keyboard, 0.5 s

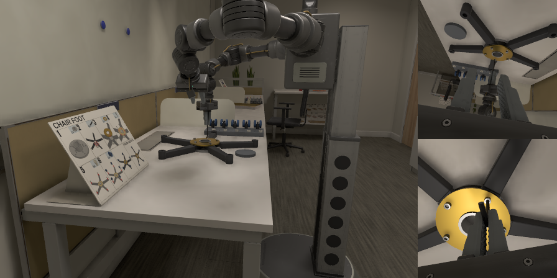R -9 299 1618, 0 100 1, 86 0 50, 5. L -41 123 1140, 17 71 69, -97 0 24, 30. Base. Camera 429, 0 24 97, 100 0 0

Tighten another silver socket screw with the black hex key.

R> d4 s1 e58 x5
